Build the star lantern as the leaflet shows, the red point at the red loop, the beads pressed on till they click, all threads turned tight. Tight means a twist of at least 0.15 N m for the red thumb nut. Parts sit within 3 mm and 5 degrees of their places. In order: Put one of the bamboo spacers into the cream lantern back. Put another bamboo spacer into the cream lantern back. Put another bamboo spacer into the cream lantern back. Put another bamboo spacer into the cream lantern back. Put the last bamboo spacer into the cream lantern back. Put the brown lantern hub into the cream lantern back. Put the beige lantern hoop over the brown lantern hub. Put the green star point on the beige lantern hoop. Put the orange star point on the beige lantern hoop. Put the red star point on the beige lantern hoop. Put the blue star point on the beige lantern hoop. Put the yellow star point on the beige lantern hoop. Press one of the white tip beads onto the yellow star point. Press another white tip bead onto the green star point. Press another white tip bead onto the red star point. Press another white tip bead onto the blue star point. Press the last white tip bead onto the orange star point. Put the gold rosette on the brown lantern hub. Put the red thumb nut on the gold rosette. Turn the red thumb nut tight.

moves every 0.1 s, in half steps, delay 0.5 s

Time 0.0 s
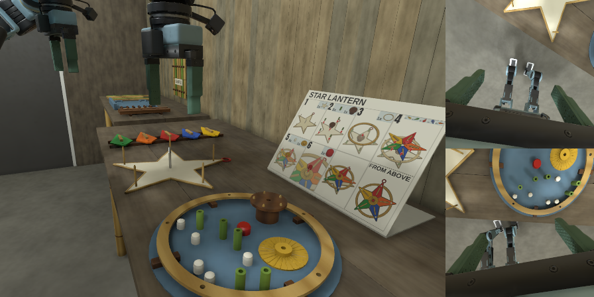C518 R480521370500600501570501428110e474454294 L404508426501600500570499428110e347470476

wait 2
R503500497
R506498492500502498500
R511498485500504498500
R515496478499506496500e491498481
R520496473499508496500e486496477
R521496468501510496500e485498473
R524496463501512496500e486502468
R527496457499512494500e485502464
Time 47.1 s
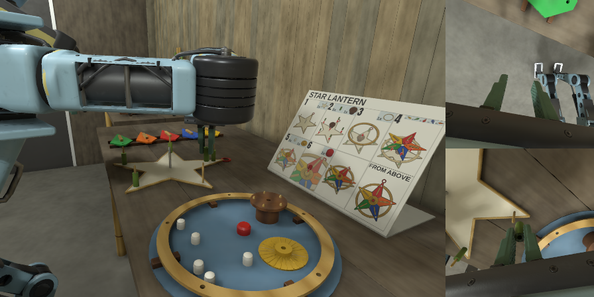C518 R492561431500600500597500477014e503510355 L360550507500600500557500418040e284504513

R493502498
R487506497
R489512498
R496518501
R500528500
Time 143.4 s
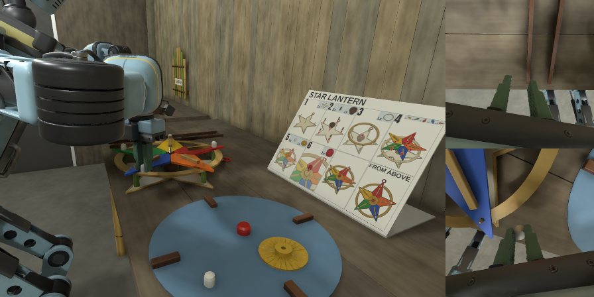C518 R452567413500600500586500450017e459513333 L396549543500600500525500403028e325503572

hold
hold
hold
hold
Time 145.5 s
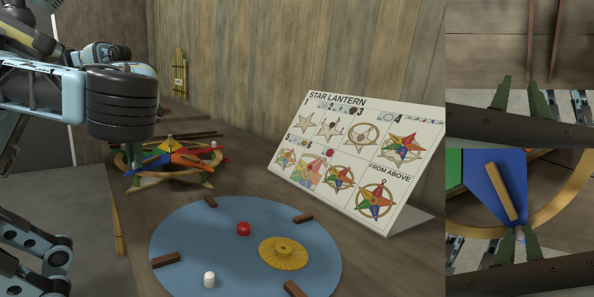C518 R444570423500600501583501444017e466517349 L396549543500600500525500403028e325503572

hold
hold
R500512500
R500506500
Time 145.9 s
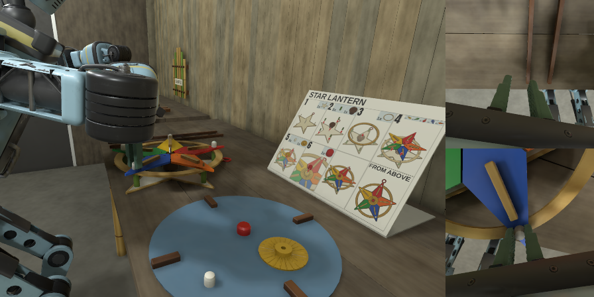C518 R444571423500600501583501444017e466517349 L396549543500600500525500403028e325503572

R500500500
R500494500
R500492500
hold
hold
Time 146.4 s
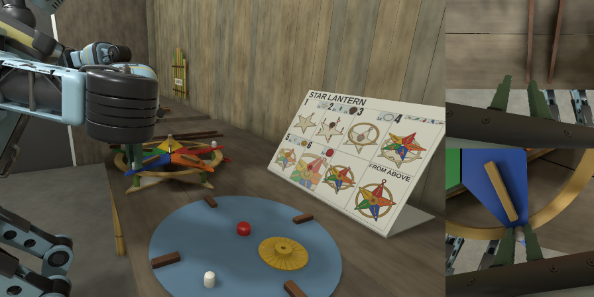C518 R444571423500600501583501444016e466517349 L396549543500600500525500403028e325503572

hold
R500504500
R500508500500500500511
hold
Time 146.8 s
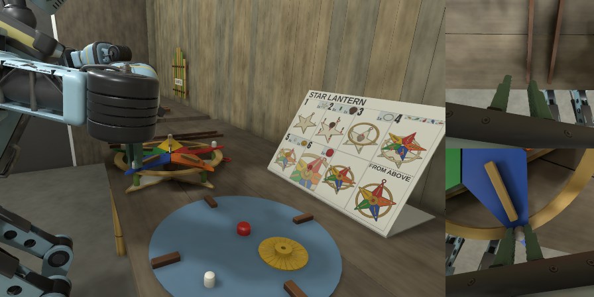C518 R444570423500600501583501444016e466517349 L396549543500600500525500403028e325503572

hold
hold
R500498500
R500484500
R501468496500500500509
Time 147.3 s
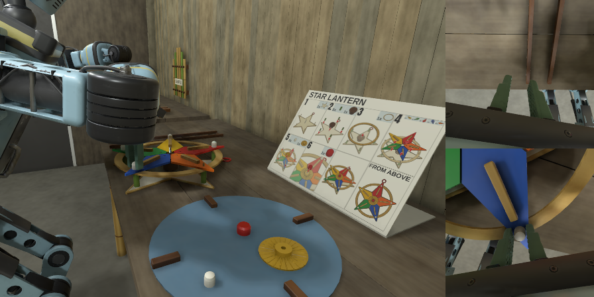C518 R444571423500600501583501444027e466517349 L396549543500600500525500403028e325503572

R510456481500504500500
R526452461500506500500e483466457
R544464434500508500500e466470420
R557482410500510500500
R564500398498510500500
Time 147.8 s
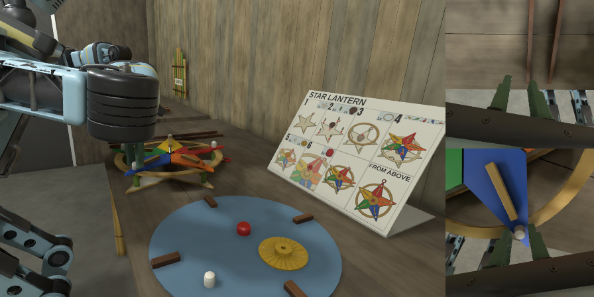C518 R444569423500600501583501444027e466517349 L396549543500600500525500403028e325503572

R566510396498510500500
R566518398500510500500
R566522398500510500500
R566524398500512498500
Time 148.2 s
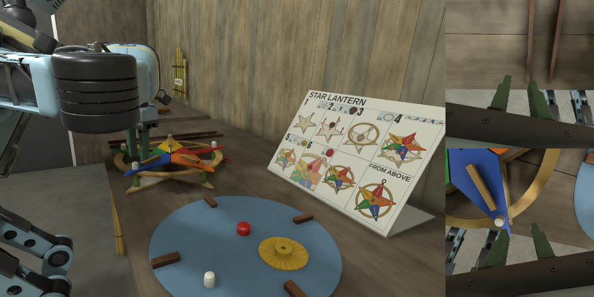C518 R451560413500600501580501440036e462511339 L396549544500600500525500403028e325503572

R566526398498512499500
R564526398498510499500
R564526398500510500500
R566526398500510500500
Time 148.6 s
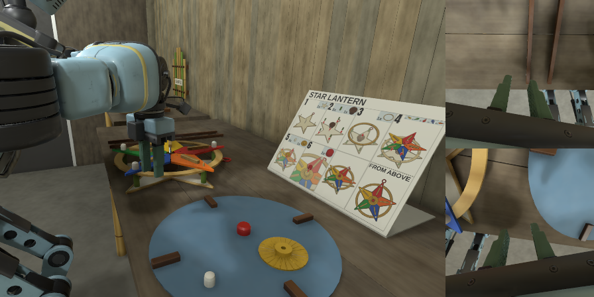C518 R465563390500600501575501434036e448510317 L396549543500600500525500403028e325503572

R567524400500512498500
R565520402500512498500
R562516407500510498500
R549508429500506498500
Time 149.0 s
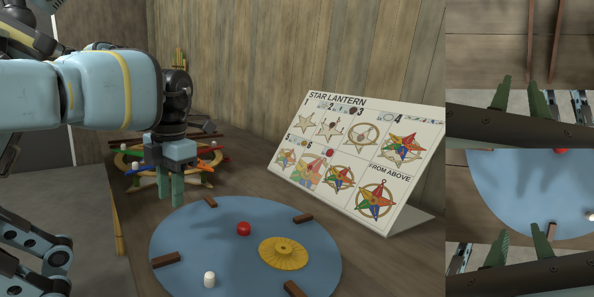C518 R480568368500600500570500428036e435509307 L396549543500600500525500403028e325503572

R530504454500504498500
R516500480
R505500495
hold
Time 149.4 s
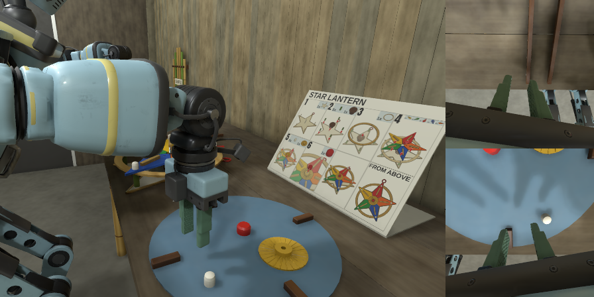C518 R494573346500600501563500423036e430508303 L396549543500600500525500403028e325503572

hold
hold
hold
R500512500
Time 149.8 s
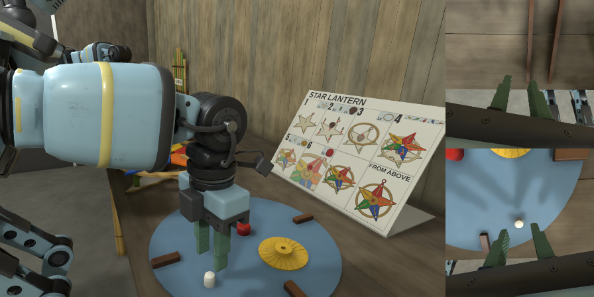C518 R500574337501600501561500421036e430509304 L396549543500600500525500403028e325503572

R500524500
R500536500
R498540500
R498536500
R500528500498500500464
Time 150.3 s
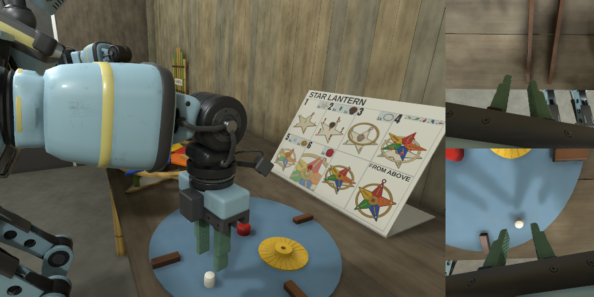C518 R499574338502600500561499421036e430509304 L396549543500600500525500403028e325503572

R500516500
hold
hold
hold
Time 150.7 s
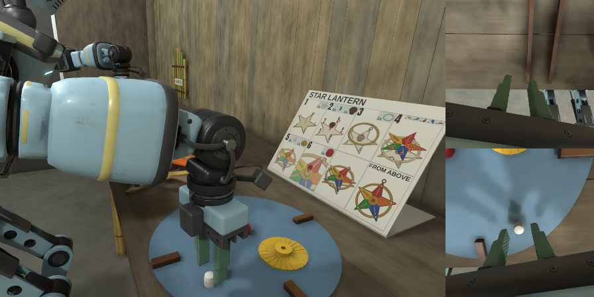C518 R499581338502600500561499421036e431510304 L396549543500600500525500403028e325503572

hold
R499488513500494500500
R497476530500486500500
R494468561500474500500
